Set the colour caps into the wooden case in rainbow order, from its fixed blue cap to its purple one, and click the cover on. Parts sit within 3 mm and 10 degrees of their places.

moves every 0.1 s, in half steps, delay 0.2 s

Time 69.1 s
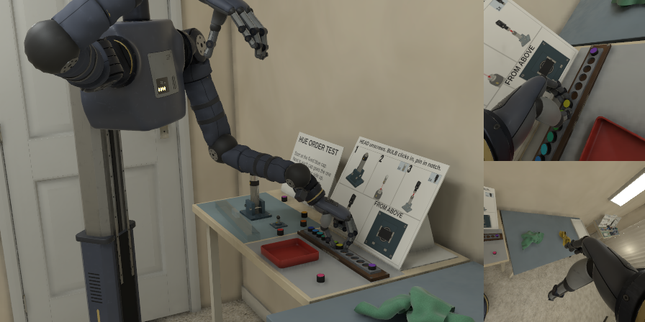C514 R498521562500600500592500461096t515488623i521606624m504606625r487607622l472604602e417513532 L562665658504600499402504521022t515469623i524431625m505433624r490457556l478459551e483609724

Lt500508501r500500502l500500502
L500498500t500499500r500500502l500500502
Lt500496499
Lt500495500r500500502
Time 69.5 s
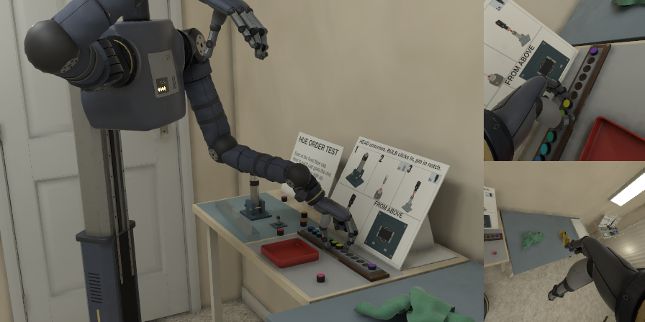C514 R497521562500600500592500461096t515488623i521606624m504606625r487607622l472604602e417513532 L562665659504600499402504521036t515481625i524430625m507430625r490459562l479460556e483609724

L500496500r500500502l500500502
L500486500
L498474504r500501501
L492458520500506500500l501500501
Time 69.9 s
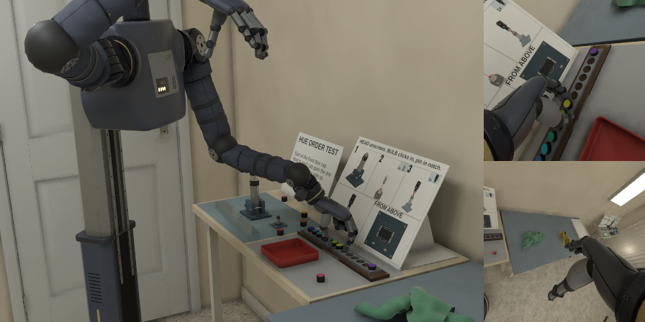C514 R498521562500600500592500461096t515488623i521606624m504606625r487607622l472604602e417513532 L562664658504600499402504521032t515477625i524429625m507430625r490459565l478460558e483609724

L481446542502516501500
L471450564501526503500
L468460578499532502500
L476470582499534502500
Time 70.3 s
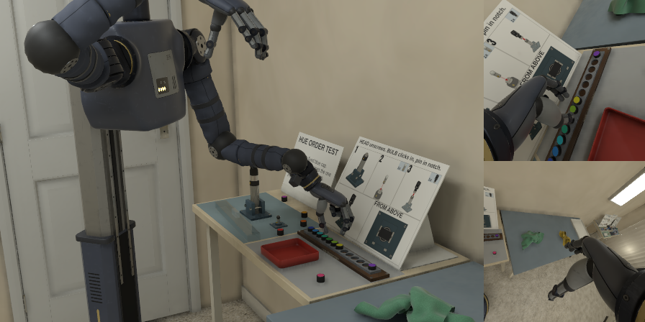C514 R498522562500600500592500461096t515488623i521606624m504606625r487607622l472604602e417513532 L559655664503600499404503529032t515477625i524429625m507430625r490460566l479460559e483608732

L482482578501536503500
L491490574501536503500
L498496573499536502500
L502500575499536502500
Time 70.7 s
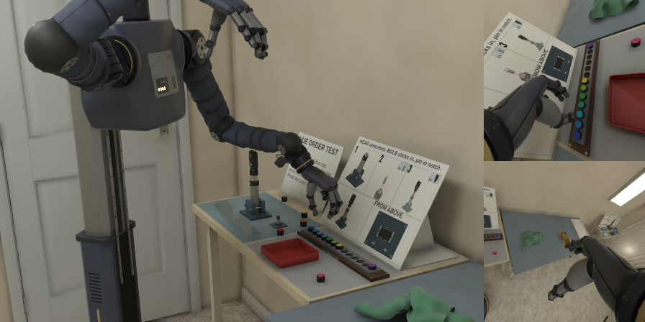C514 R497521563500600500592500462096t515488623i521606624m504606625r487607622l472604602e417513532 L554649682502600499415502553032t515477625i524429625m507430625r490460566l479460560e483599756

L501502577499536502500
L501500577499534502500
L499500576500532500500
L496500572502526501500
